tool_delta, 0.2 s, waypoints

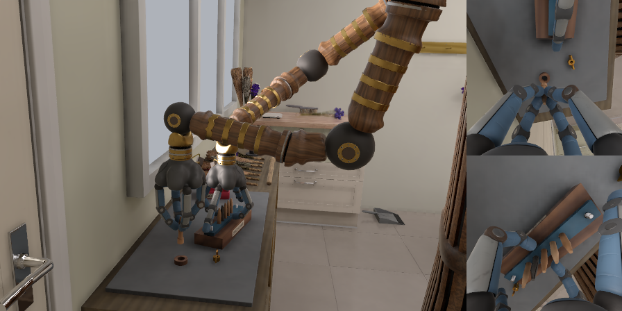R -11 508 1234, 0 100 0, 93 0 -37, 48, tips 0 -34 163, 143 0 160, 0 34 163, -146 0 158. L -128 440 1020, 0 100 1, 92 -1 38, 8, tips 0 13 179, 13 0 179, 0 -14 179, -14 0 179. Base. Camera 568, 1 24 97, 100 -3 0

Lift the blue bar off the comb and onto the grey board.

R500500514501500500501t500500501i504500496m500500500r500500500 L500500500500500500492t499494496i493499496m499510495r509500496 B500500500
